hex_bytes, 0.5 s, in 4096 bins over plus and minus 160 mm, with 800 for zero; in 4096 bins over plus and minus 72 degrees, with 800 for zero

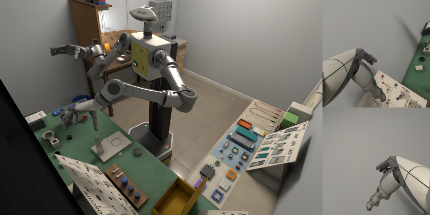R -510 401 933, -6 -4 -100, -96 -27 6, 104, tips 9 -10 133, 25 112 135, 7 113 135, -11 113 131. L -313 565 543, -20 94 -28, 92 28 26, 103, tips 9 8 134, 26 -111 135, 6 -112 135, -10 -43 71. Base. Camera 956, 4 62 78, 100 -7 0

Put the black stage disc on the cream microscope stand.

8067FB7FB8008008000008008008008008008008008008008008008009B6C0E9D47CE8198004408177848007FE88F7FD7FF8947FF800800800800800800
